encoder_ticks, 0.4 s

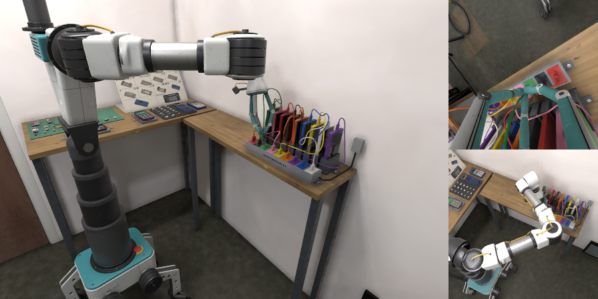R joints 93 50 -99 105 83 -102 32, 559 -342 959, -10 -33 -94, 91 35 -22, 0, tips 0 -3 200, 7 2 200, -5 6 201. Torso joints 382. Base. Camera -151 -924 1358, 58 66 -47, 75 -66 0
3109,2612,921,3239,2988,891,2409,0,0,-3,200,7,2,200,-5,6,201,382,0,0,2048

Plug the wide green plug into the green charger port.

3085,2549,949,3052,3080,847,2607,35,0,21,189,-21,-13,186,22,-13,185,381,0,0,2048
